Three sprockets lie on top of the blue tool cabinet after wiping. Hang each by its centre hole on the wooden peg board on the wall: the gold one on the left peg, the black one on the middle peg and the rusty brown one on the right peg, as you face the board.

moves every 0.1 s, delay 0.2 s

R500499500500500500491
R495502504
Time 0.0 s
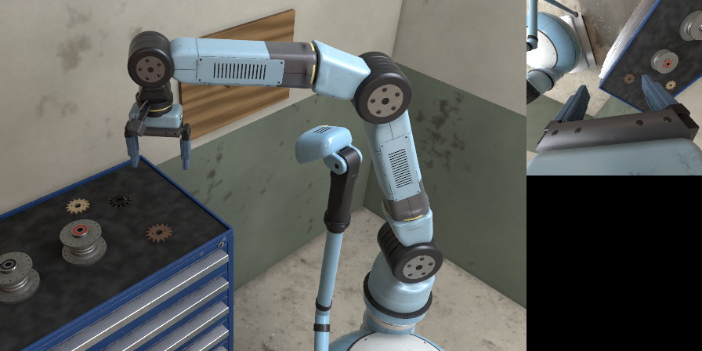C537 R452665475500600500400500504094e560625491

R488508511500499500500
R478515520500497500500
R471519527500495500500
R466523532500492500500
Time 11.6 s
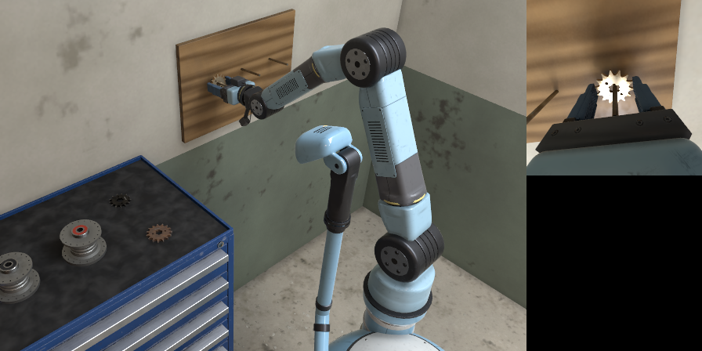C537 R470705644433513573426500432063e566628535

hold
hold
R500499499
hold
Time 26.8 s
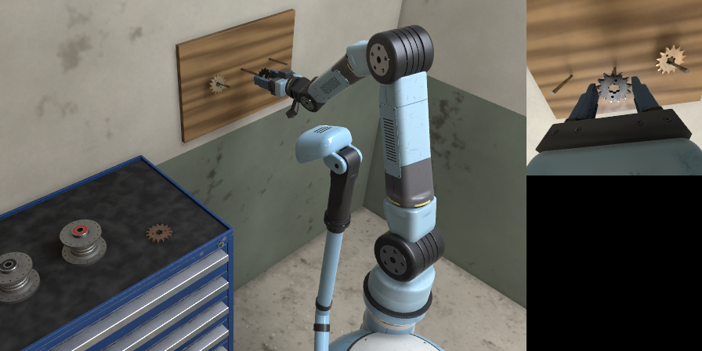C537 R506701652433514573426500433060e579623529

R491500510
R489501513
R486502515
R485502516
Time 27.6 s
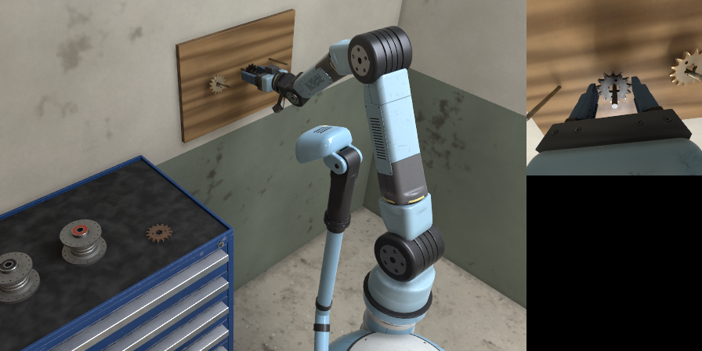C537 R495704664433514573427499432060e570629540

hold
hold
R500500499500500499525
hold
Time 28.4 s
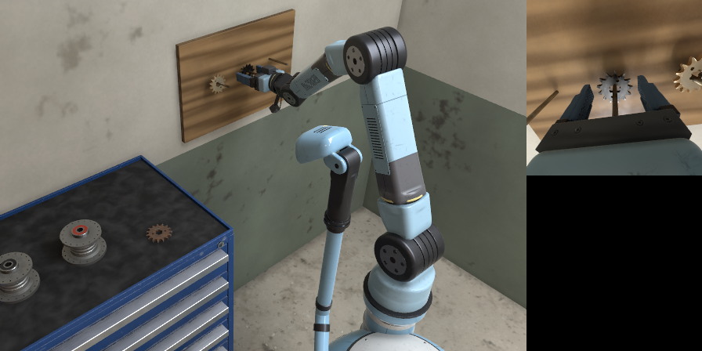C537 R494705665433514573427500432084e569630541

R502498498
R508497491
R516495481
R523493470
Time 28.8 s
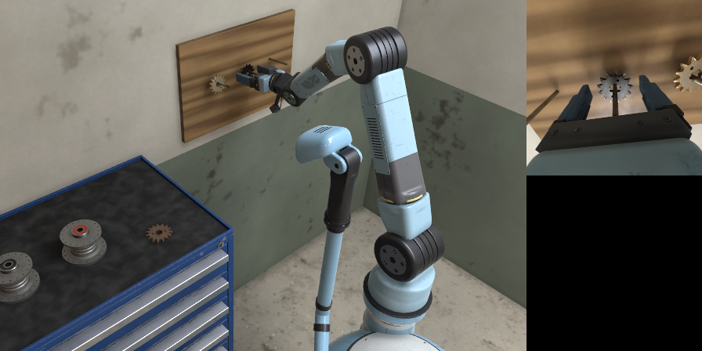C537 R495705665433514573427500432085e569630541

R525493461
R516496454
R503499449
R489502449
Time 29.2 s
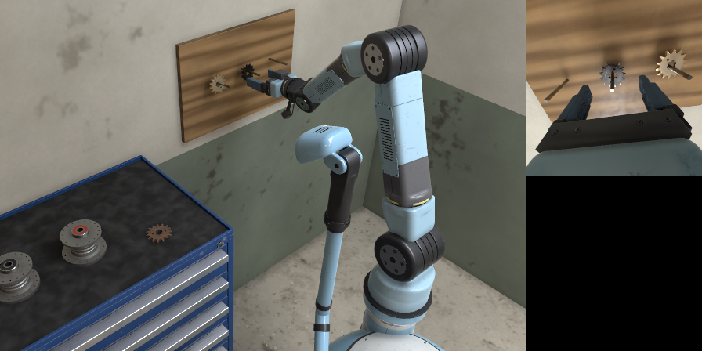C537 R504703651433514573426500432085e577625532

R480504451499500499500
R472507454497498497500
R467507456495496495500
R464509460492494492500
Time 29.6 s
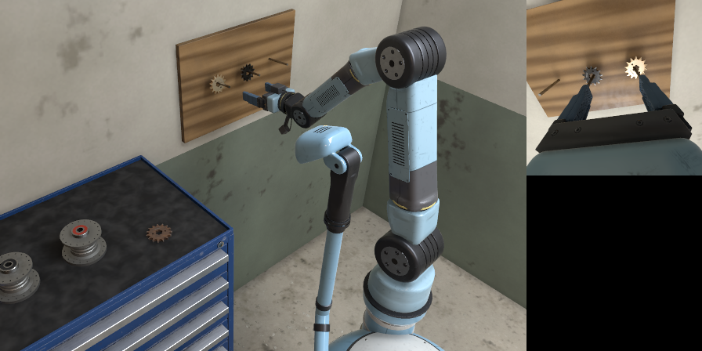C537 R499705630433515572427500432085e583621519

R462509461489492489500
R463510463488492488500
R463510463488493488500
R462509462487494488500
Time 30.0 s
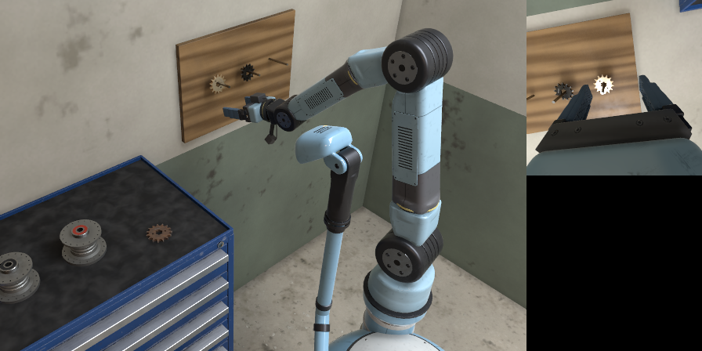C537 R484709612430533563433500425085e585619513

R461510462487495487500
R463510463488496487500
R465510463489497488500
R466509461489498487500e477504496
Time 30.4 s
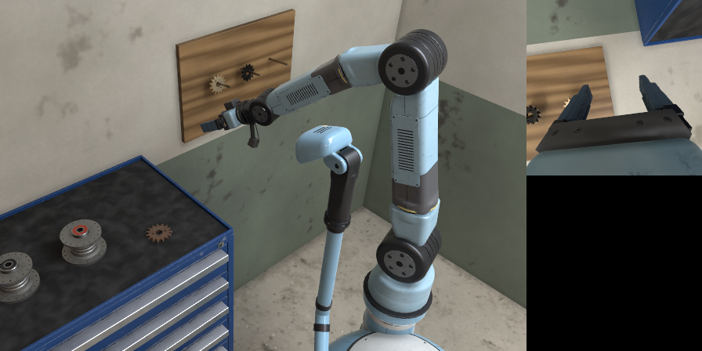C537 R468714596434556549440498420085e582620511

R466509459489499485500e475506499
R468509459489499485500e473507499
R471510457490499485500
R474510455491500484500
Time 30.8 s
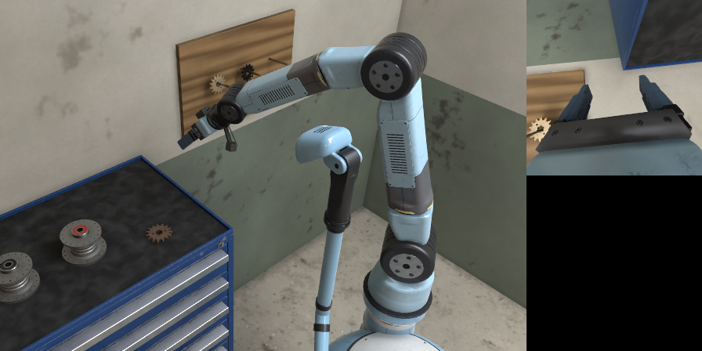C537 R453718579446576537441497419085e572621509

R477509454491500483500
R481509453491499484500
R485509452490498484500
R489509450490498484500
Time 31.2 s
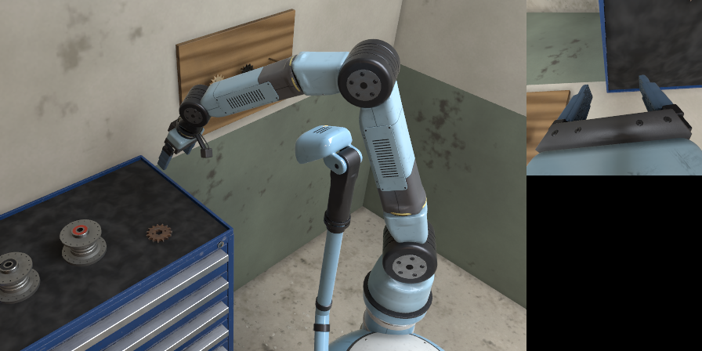C537 R443723559467591525441501419085e560625508

R492510449490498485500
R495512447490498486500
R497514448490497488500
R498517453491498492500
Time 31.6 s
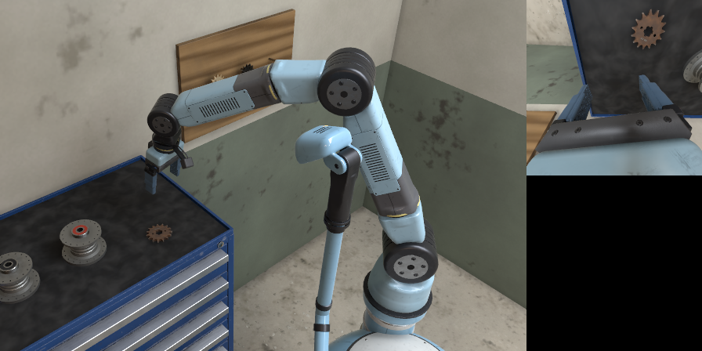C537 R439727537488599511444503417085e548630507

R498519461494499495500
R499520473497499497500
R500519483
R501511493
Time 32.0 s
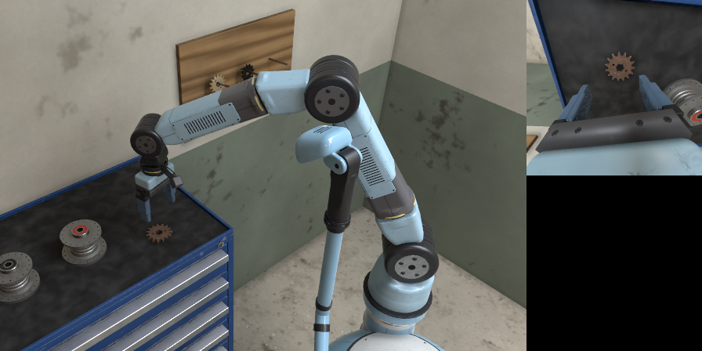C537 R438736518500600501446500416085e541633505

hold
hold
R500508500e496502497
R500517500
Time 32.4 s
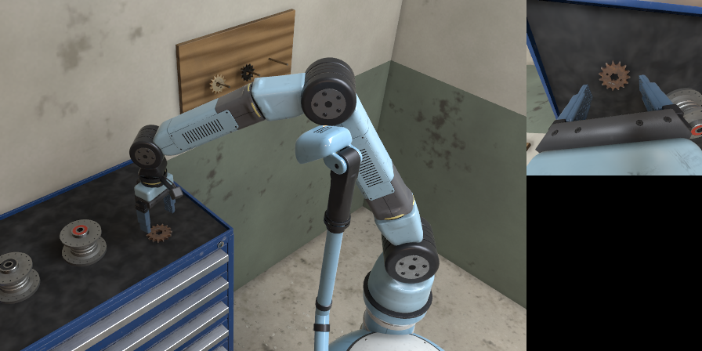C537 R438740516500600500446500416085e539635504

R499521500
R500520501
R500518500
R500513500
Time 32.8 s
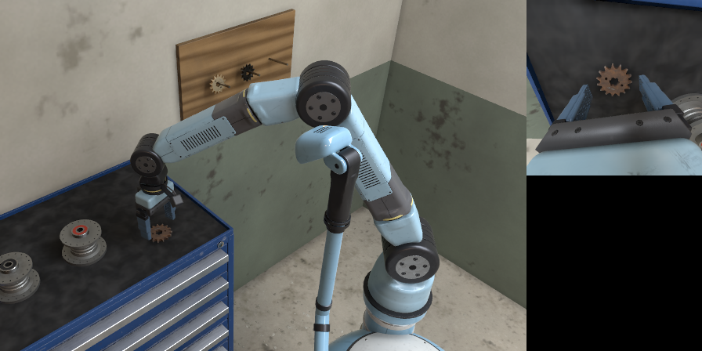C537 R438747516500600500446500416085e536636504

R500507500
hold
hold
R500500500500500500460
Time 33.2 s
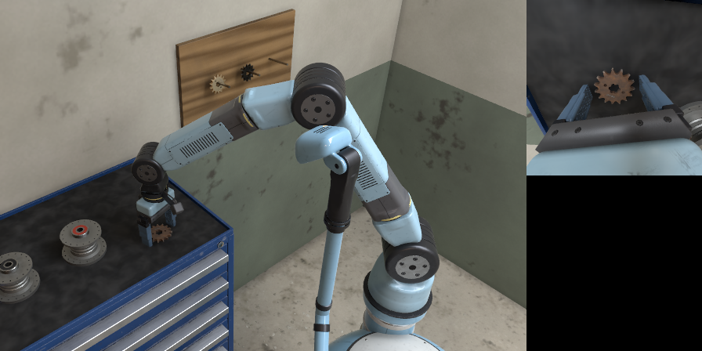C537 R438752516500600500446500416085e534638504

R500500500500500500460
R500500500500500500460
R500500499500500500460
R500500499500500500460
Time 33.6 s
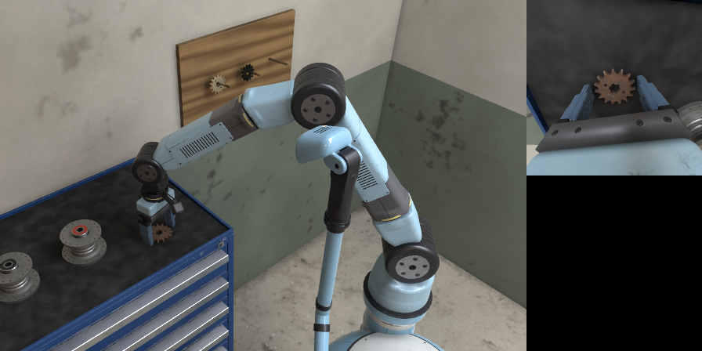C537 R438752516500600500446500416073e534638504

R500500499500500500490
R500498499500500500490
R500492500500500500490
R500484500
